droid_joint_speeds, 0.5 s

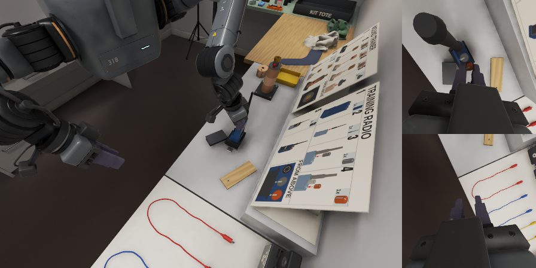R joints 104 76 -82 128 -78 21 59, 403 -263 274, 18 40 -90, 98 -3 18, 26. L joints 121 8 -132 101 -67 15 -121, 504 146 152, 15 31 -94, 90 -43 0, 15. Torso joints 503. Base. Camera 717 -269 673, -43 43 -80, 71 71 0

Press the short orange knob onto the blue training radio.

[0.00, 0.00, 0.00, 0.00, 0.00, 0.00, 0.00, 0.72, 0.00, 0.00, 0.00, 0.00, 0.00, -0.01, 0.00, 0.72, 0.000, 0.000, 0.000, 0.000]
